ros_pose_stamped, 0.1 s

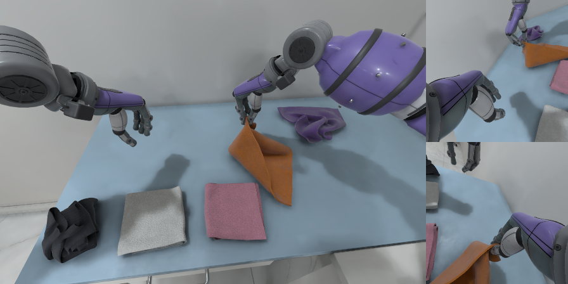R 558 -138 956, -6 -7 -100, 67 73 -9, 0, tips 14 37 126, 21 51 126, 6 48 126, -13 47 122. L 493 133 983, 1 0 -100, -84 54 -1, 24, tips 15 -28 125, 21 -66 126, 4 -67 125, -13 -67 121. Base. Head -6 46. Camera 180 -8 1269, 69 -7 -72, -10 -100 0
right_pose: {position: {x: 0.5584, y: -0.1380, z: 0.9555}, orientation: {x: -0.363, y: -0.931, z: 0.044, w: 0.017}}
right_gripper: {position: 0.0000}
right_thumb: {thumb_x: 0.0138, thumb_y: 0.0372, thumb_z: 0.1255}
right_index: {index_x: 0.0213, index_y: 0.0507, index_z: 0.1258}
right_middle: {middle_x: 0.0056, middle_y: 0.0476, middle_z: 0.1261}
right_ring: {ring_x: -0.0129, ring_y: 0.0469, ring_z: 0.1215}
left_pose: {position: {x: 0.4932, y: 0.1332, z: 0.9830}, orientation: {x: -0.480, y: 0.877, z: -0.003, w: 0.003}}
left_gripper: {position: 0.0236}
left_thumb: {thumb_x: 0.0153, thumb_y: -0.0278, thumb_z: 0.1245}
left_index: {index_x: 0.0209, index_y: -0.0663, index_z: 0.1256}
left_middle: {middle_x: 0.0038, middle_y: -0.0665, middle_z: 0.1253}
left_ring: {ring_x: -0.0126, ring_y: -0.0668, ring_z: 0.1214}
base: {forward: 0.0000, left: 0.0000, turn_left: 0.000}
head: {pan: -0.098, tilt: 0.801}

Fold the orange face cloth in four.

right_pose: {position: {x: 0.5754, y: -0.1153, z: 0.9461}, orientation: {x: -0.387, y: -0.921, z: 0.043, w: 0.016}}
right_thumb: {thumb_x: 0.0190, thumb_y: 0.0747, thumb_z: 0.1071}
right_index: {index_x: 0.0188, index_y: 0.0294, index_z: 0.1159}
right_middle: {middle_x: 0.0049, middle_y: 0.0366, middle_z: 0.1200}
right_ring: {ring_x: -0.0129, ring_y: 0.0468, ring_z: 0.1216}
left_pose: {position: {x: 0.4927, y: 0.1392, z: 0.9830}, orientation: {x: -0.488, y: 0.873, z: -0.003, w: 0.003}}
left_gripper: {position: 0.0233}
left_thumb: {thumb_x: 0.0155, thumb_y: -0.0283, thumb_z: 0.1246}
left_index: {index_x: 0.0209, index_y: -0.0659, index_z: 0.1256}
left_middle: {middle_x: 0.0038, middle_y: -0.0659, middle_z: 0.1252}
base: {forward: -0.0001, left: 0.0000, turn_left: 0.000}
head: {pan: -0.100, tilt: 0.801}
